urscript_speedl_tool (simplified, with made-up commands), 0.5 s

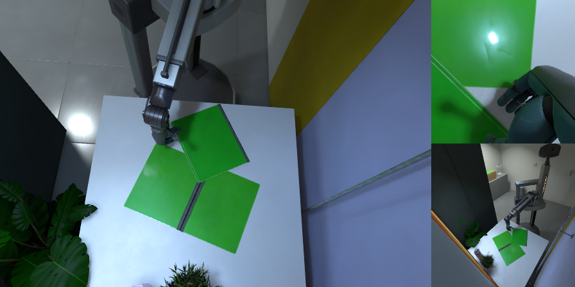R -50 1213 500, 57 72 39, -61 70 -38, 42, tips 15 19 122, 21 76 123, 4 76 122, -12 77 120, -28 79 107. Camera 2030, 9 93 36, 100 -9 0

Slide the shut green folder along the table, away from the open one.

speedl(in_tool([0.064, -0.037, 0.024, -0.23, 0.12, 0.47]), a=5)
rq_move(69)
set_thumb([0.000, -0.029, 0.000])
set_index([0.000, 0.021, 0.000])
set_middle([0.000, 0.031, 0.000])
set_ring([0.000, 0.030, 0.000])
set_little([0.000, 0.023, -0.008])
